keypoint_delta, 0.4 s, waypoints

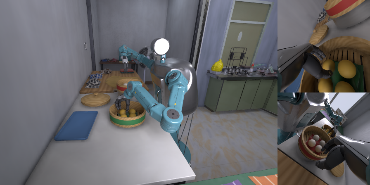R -117 271 1295, 0 100 0, 18 0 -98, 40, tips 15 19 124, 21 74 125, 4 74 125. L -94 438 818, -3 100 2, 78 4 -62, 53, tips 15 -13 124, 21 -81 125, 4 -81 125. Base. Camera 1274, 1 36 93, 100 -3 0

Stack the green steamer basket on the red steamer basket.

R500500500499500504501500496t500500500i500500500m500500500 L501465497503501497496500504t500500500i500501500m500501500
